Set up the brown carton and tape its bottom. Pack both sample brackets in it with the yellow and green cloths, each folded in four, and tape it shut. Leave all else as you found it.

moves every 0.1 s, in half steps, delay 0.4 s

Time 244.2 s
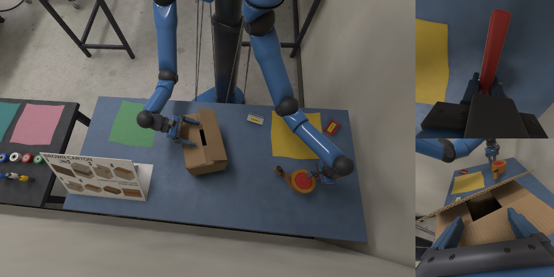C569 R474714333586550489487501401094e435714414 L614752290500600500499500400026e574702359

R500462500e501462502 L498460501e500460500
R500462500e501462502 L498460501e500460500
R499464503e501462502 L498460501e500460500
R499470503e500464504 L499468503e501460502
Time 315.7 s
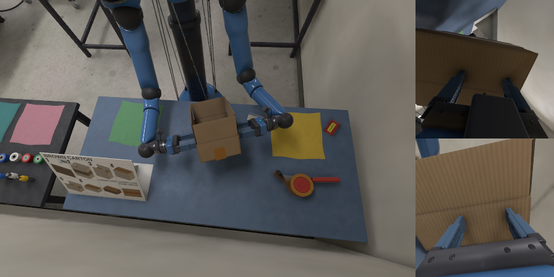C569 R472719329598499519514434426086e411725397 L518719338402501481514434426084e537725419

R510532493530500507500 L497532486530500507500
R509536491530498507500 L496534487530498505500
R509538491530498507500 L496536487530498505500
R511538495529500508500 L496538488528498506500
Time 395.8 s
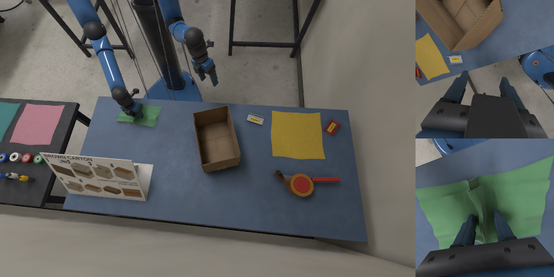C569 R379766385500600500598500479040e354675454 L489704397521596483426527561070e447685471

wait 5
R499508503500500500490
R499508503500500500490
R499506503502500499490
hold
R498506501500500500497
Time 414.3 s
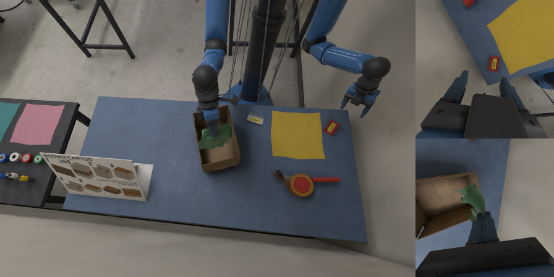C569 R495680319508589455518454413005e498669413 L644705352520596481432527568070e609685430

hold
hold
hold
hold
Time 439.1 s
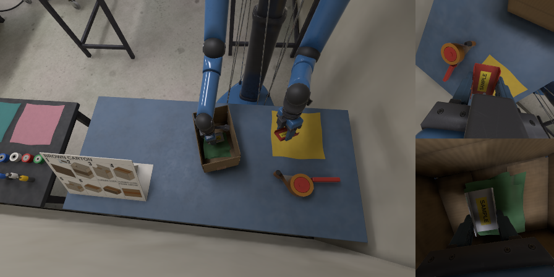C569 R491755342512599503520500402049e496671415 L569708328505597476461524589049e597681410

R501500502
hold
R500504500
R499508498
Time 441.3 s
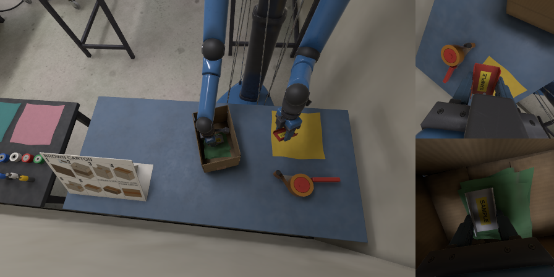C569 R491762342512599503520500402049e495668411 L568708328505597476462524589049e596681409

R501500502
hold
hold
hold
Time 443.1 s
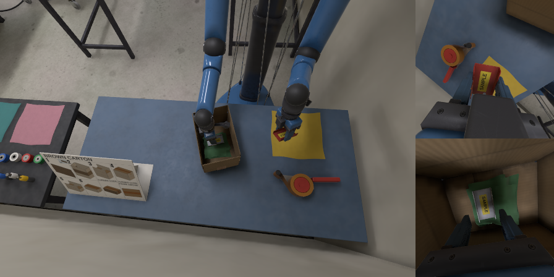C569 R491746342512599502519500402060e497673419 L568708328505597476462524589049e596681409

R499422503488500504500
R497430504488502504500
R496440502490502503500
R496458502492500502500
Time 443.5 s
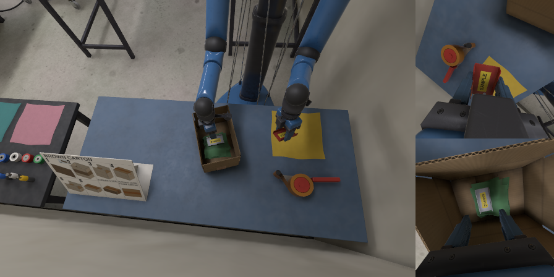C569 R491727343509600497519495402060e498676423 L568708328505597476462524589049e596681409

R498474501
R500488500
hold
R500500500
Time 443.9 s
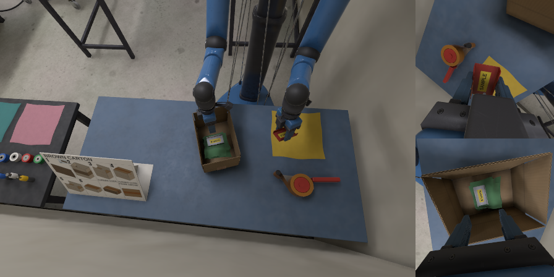C569 R490711343507599488519487403060e498677426 L568708328505597476462524589049e596681409

hold
B500499499
B504493494
B510481485
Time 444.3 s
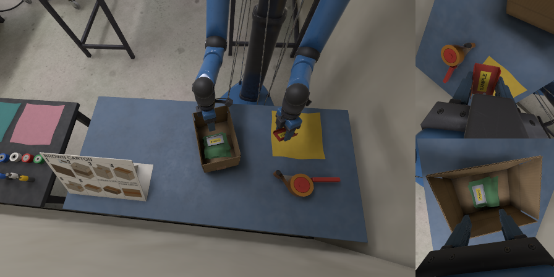C569 R490708343506599486519485403060e498677426 L568708328505597476462524589049e596681409

B517468476
R486506498499500498500 B521457468
B524450463
R487504500 B525448461
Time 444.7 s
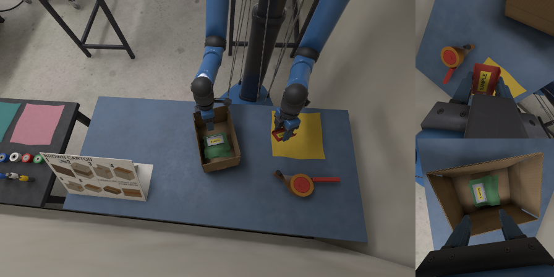C569 R487707344506599486518485403060e497677426 L565707328504597476463524590049e595681409

B524451463
B521458468
B515469475
B509481484
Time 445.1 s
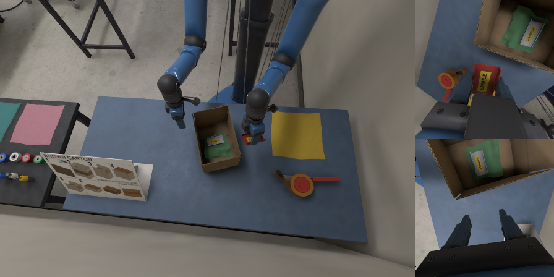C569 R452708348504599485508485401060e474677430 L528708324502597476472524593049e570681403

hold
hold
hold
hold
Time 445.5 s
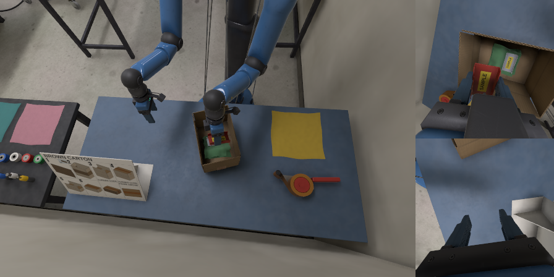C569 R421708356504599485499485401060e449677435 L494708325501597476481524595049e542681399

hold
hold
L494506501501500497500 B500500500
L498516501504500498500
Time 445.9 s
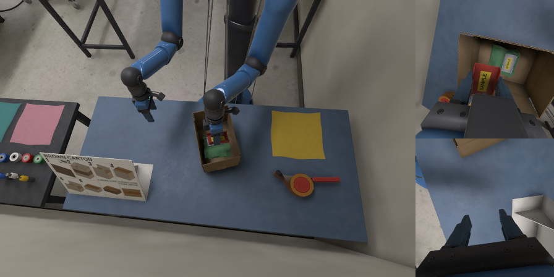C569 R422708356503599485498485401060e447677436 L495708325500597476481524595049e540681398

L504528498507498496500
L504538498509498496500
L498548496510498493500
L495558498513498491500
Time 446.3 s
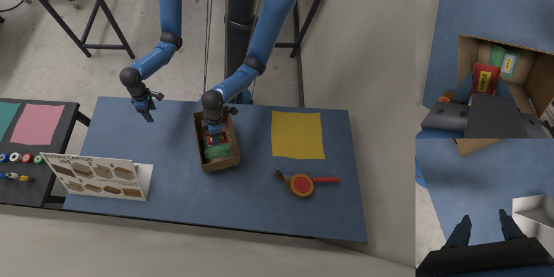C569 R421708357503599485498485401060e447677436 L494709325501597476481523595049e540681398

L493560499514500493500
L495560498513500494500
L500562500511498495500
L500560500512498496500
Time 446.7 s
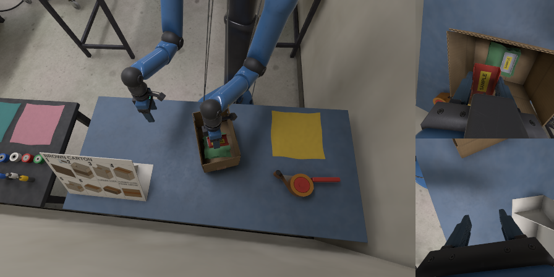C569 R423708356503599485498485401060e448677436 L495719325506599484481517597049e538680396

L500558500510500497500
L500554500508500498500
L499552503506500499500
L498548501
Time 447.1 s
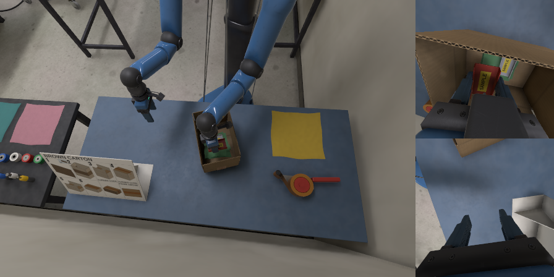C569 R422708356503599485498485401060e448677436 L493733324511599494481508598049e535678392

L500546500502500499500
L500544500503500501500
L500540500
L500534500501500502500
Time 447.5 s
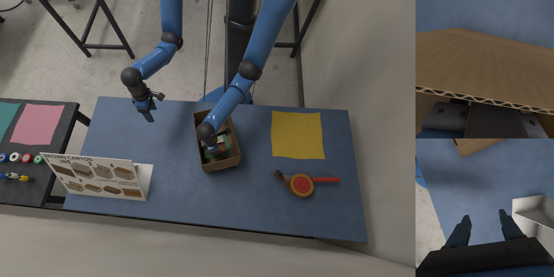C569 R422708356503599485498485401060e448677436 L493745324513599500481502598049e533676389

L500524500
L500512500
L500504500502500499500
hold
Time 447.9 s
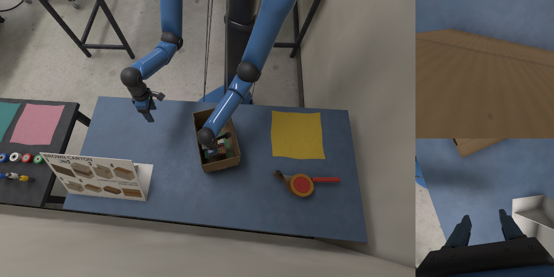C569 R422708356503599485498485401060e448677436 L493754324512599501481501598049e531674386

hold
L501500502
hold
hold
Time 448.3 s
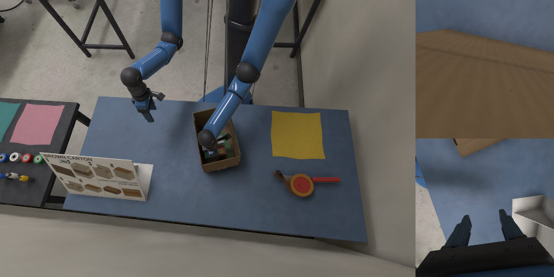C569 R422708356503599485498485401060e448677436 L493758324512599502481500598049e530673384

L501502502
L503506501
L507508501498500501500
L504508500
L503508501
L500506500
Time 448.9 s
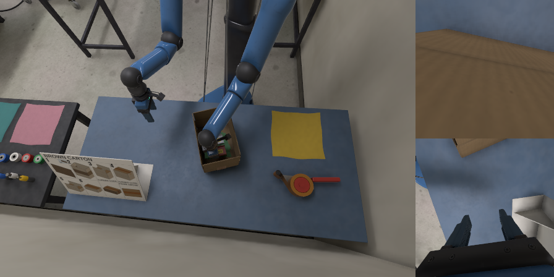C569 R422708356503599485498485401060e448677436 L494758324512599503481500598049e530673384

L500506500
L500506500
L500508500
L500508500
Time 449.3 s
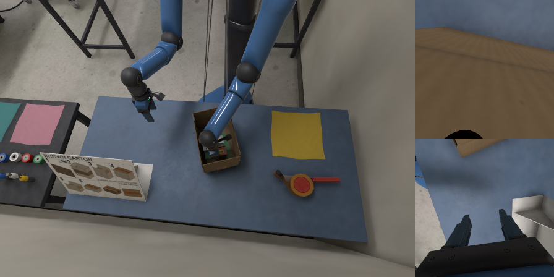C569 R422708356503599485498485401060e448677436 L494760324512599502481500598049e531673384

L500508500
L500508500
L500500500
hold
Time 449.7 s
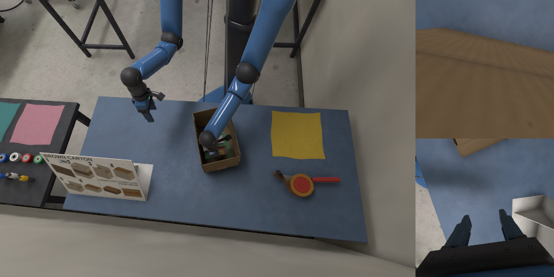C569 R422708356503599485498485401060e448677436 L494762324512599502481500598049e530673383

hold
hold
hold
hold
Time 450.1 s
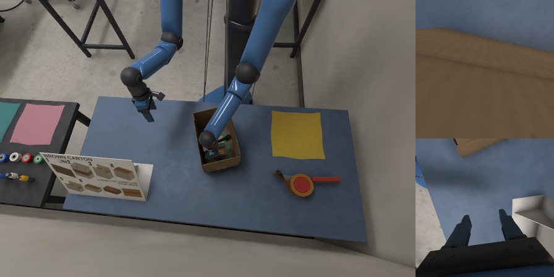C569 R422708357503599485498485401060e448677436 L494762325512599502481501598049e530672383

L502500499500500500510
L502500499500502500509
hold
hold
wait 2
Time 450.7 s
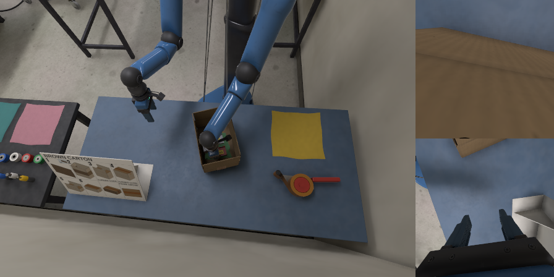C569 R422708357503599485498485401060e448677436 L494762324512599502481500598049e530673383

L500498500
hold
hold
hold
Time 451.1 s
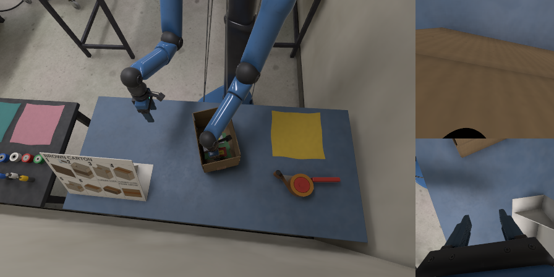C569 R422708356503599485498485401060e448677436 L494762324512599502481500598058e530673383

L500494500
L500490500
L500482500503498501500
L500474500
L500466500500500500500
L501458502
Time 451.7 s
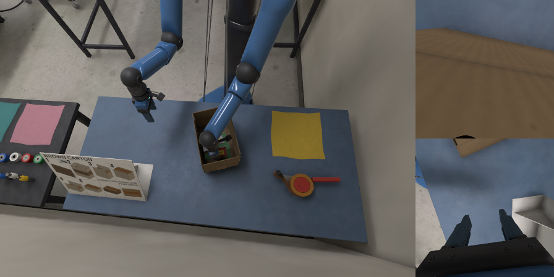C569 R422708356503599485498485401060e448677436 L494762324512599502481500598058e530673383

L500448500497500499500
L500442500
L501438502496500500500
L503436501494500501500
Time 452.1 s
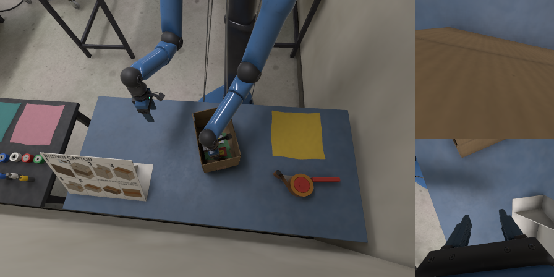C569 R422708356503599485498485401060e448677436 L494755324512599503481500598058e532674385

L504434503492500502500
L504432503490500503500
L504432504488500504500
L504430504487500506500
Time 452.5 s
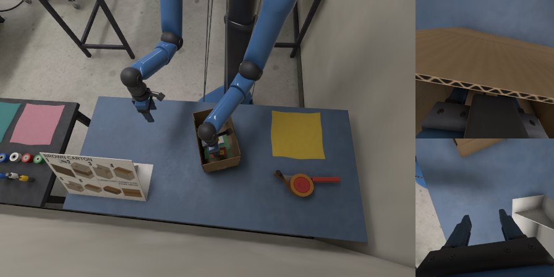C569 R422708356503599485498485401060e448677436 L494742324511599499481503598058e534676389

L505430506486502507500
L505432506486502507500
L505438506487502506500
L505448506491502504500
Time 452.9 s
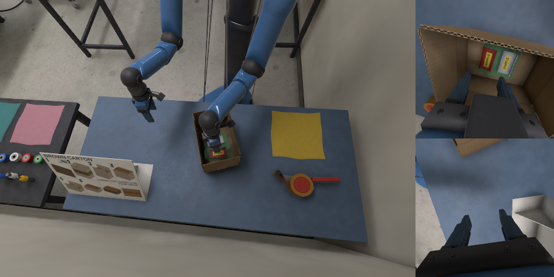C569 R422708356503599485498485401060e448677436 L495728325509599492481509598058e537679393

L503464505493500504500
L501478502495500503500
L500488500
hold
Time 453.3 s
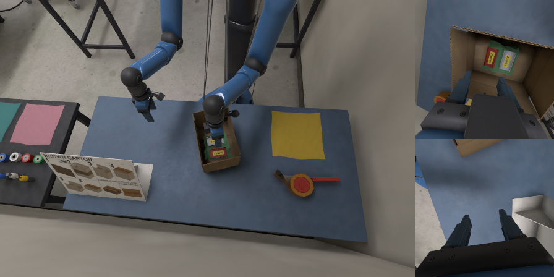C569 R422708356503599485498485401060e448677436 L496713326503598482481518596058e540680398

hold
hold
L501500502 B499501501
B497506504
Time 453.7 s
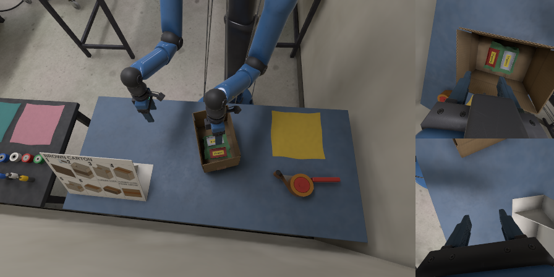C569 R422708356503599485498485401060e448677436 L497707327500598478481522596058e541681399

B494512508
B491518513
B488523517
B485529521
B482533524
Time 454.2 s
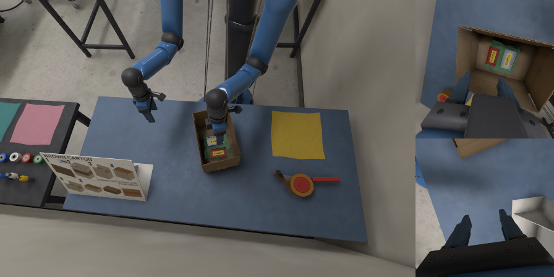C569 R424708356504599485499485401060e449677435 L499707327501598478480522596058e542681399

B480536527
B478539529
B477542531
B476544533
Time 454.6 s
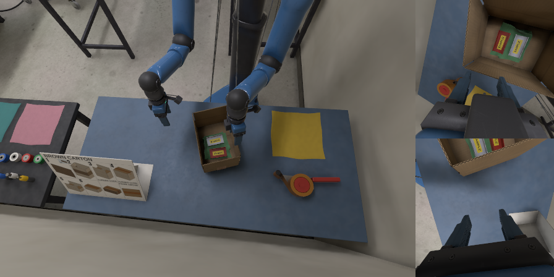C569 R444708350504599485505485401060e462677432 L520707326502598478475522594058e556681400

B475544534
B475544533
B476544532
B477542532
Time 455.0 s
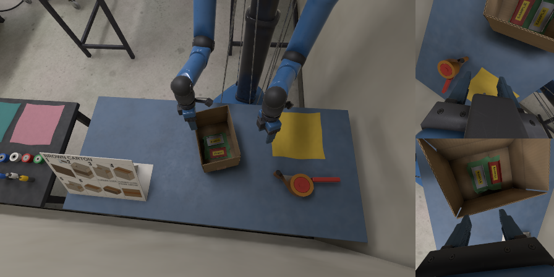C569 R475708345506599485514485402060e485677428 L554707327504598479466522592058e582681405

B478540530
B480537527
B482533525
B485528522
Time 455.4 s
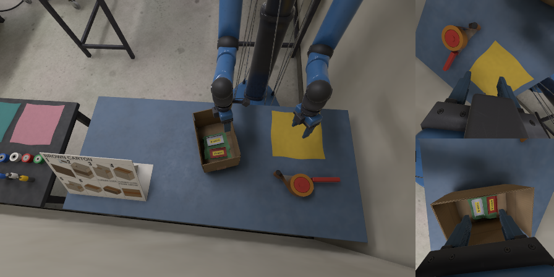C569 R511708342507599486524485404060e511677425 L591707333506598479457521588058e610681413

B487524518
B490519514
B493513510
B497507505
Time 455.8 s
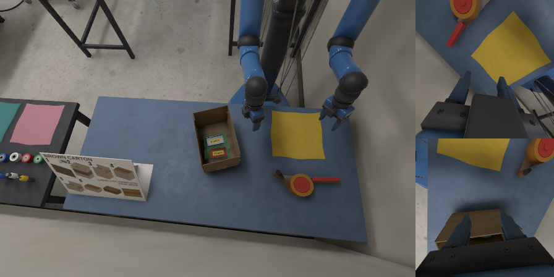C569 R536708342508599487531485406060e534677426 L617707339507598480450521584058e634681422

hold
hold
L496500497
hold
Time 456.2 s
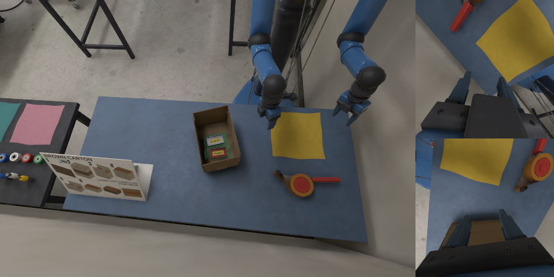C569 R553708344508599487536485408060e545677426 L633707344508598480446521582058e645681427

hold
hold
R506506504500502500500 L501506502500504500500
R509514504501506502500 L499514503503508501500
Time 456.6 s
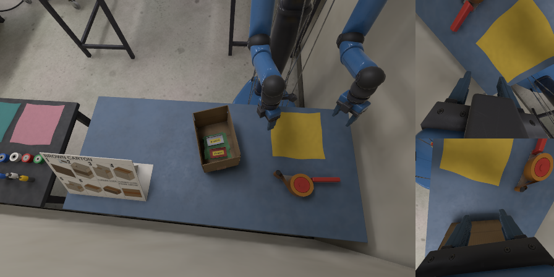C569 R552708343509599487536485408060e546677426 L632707344509598480446522582058e646681427

R517526507503508501500 L499526503504512500500
R525536510503512501500 L500538504504518500500
R531546513504516503500 L501546506505522502500
R537550515504518503500 L501552506507524501500
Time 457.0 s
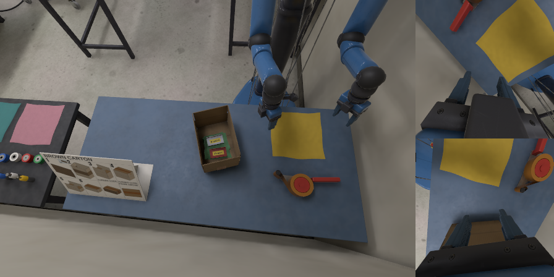C569 R553709344508599487534485407060e546677427 L633708344508598480448521583058e646681427

R538552517504518503500 L502554508507526501500
R537554515505518502500 L500554509507528501500
R538554514504518500500 L499554507507528501500
R537552515503518501500 L499554507507528501500
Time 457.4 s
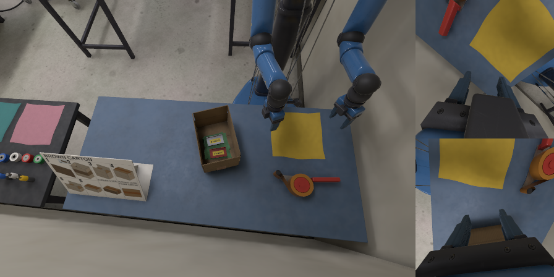C569 R559718346506599489525488404060e548678429 L633717345505598483461517590058e647682429

R538552517504518503500 L501554506507526501500
R538552517505518502500 L502552508507526501500
R537552515504518500500 L502552508507526501500
R531552513503516501500 L501552506507522501500
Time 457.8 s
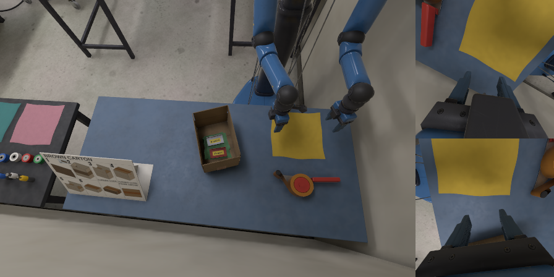C569 R567729349503600492513491401060e551679432 L633728347502599488478512597058e648682431

R522550509503512501500 L500550504504516500500
R516546505504508500500 L499548503504512500500
R509544504504504500500 L501546502504506500500
R504544503 L500542500503502501500
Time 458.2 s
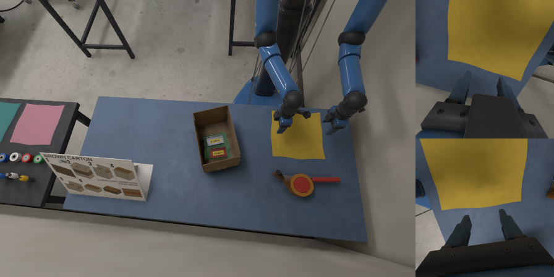C569 R576742352500600495497495400060e554679432 L633742348500600495501505600058e648682430

R500538500502500499500 L500538500502502499500
R500530500 L500532500502500499500
R500522500 L500522500
R500514500500500500500 L500512500
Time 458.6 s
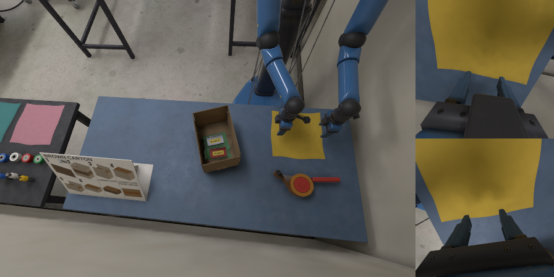C569 R579752353500600498492498400060e556678430 L634752349500600498508502600058e648681428

R500506500 L499506503
hold
hold
hold
